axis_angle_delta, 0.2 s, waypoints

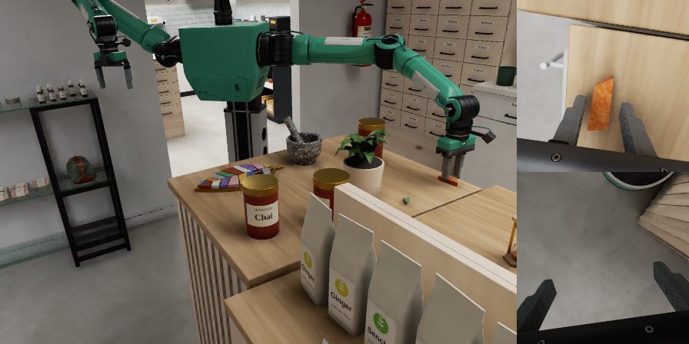R 392 -310 289, 0 0 -100, 0 100 0, 110. L 385 867 33, 0 0 -100, 70 -72 0, 39. Base. Camera 1642 685 581, -86 -31 -41, -32 95 -5

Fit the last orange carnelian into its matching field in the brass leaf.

right position: 0.0 0.0 0.0; rotation: 0.75 -0.66 0.01 0.1
left position: 0.0 0.0 -0.8; rotation: 0.52 0.83 -0.17 0.1
base: 0.0 0.0 0.0
